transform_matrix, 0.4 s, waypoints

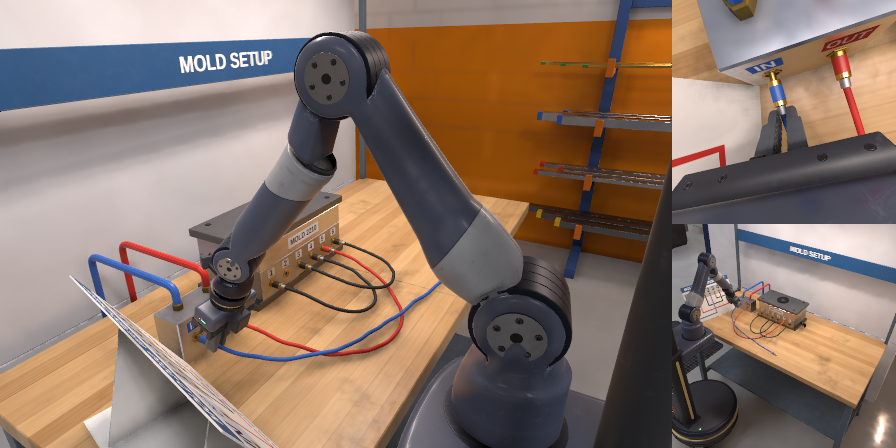R 570 49 58, 40 -1 -92, -2 -100 0, 9. Base. Camera 7 525 588, 48 -79 -39, -86 -51 -3
matrix: 0.917 -0.018 0.399 0.570 -0.015 -1.000 -0.010 0.049 0.399 0.003 -0.917 0.058; gripper: 0.009
base: 0.000 0.000 0.000

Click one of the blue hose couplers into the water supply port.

matrix: 0.909 -0.027 0.416 0.581 -0.024 -1.000 -0.012 0.049 0.416 0.001 -0.909 0.060; gripper: 0.000
